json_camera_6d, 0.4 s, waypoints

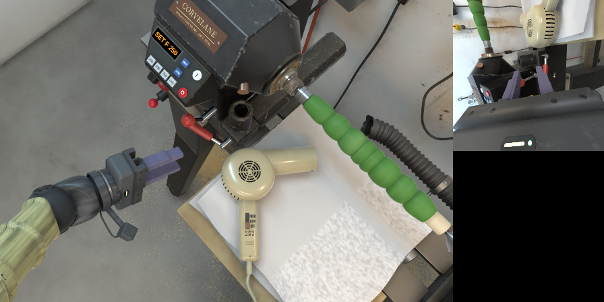R -97 18 764, 80 -34 49, -23 59 77, 32. Camera 1782, -1 -29 -96
{"arm": {"position": [-0.097, 0.018, 0.764], "rotation": [0.553, 0.733, -0.396, -0.229, 0.591, 0.774], "gripper": 0.032}}

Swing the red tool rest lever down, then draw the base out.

{"arm": {"position": [-0.094, -0.002, 0.840], "rotation": [0.422, 0.888, -0.181, -0.334, 0.338, 0.880], "gripper": 0.032}}
